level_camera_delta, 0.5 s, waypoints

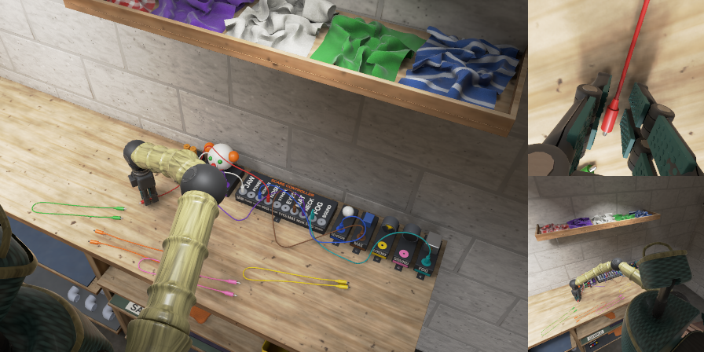R -422 1386 1133, 0 100 1, 48 1 -88, 22. Camera 2249, 0 75 66, 100 0 0

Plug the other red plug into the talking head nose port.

R500505499501500499478
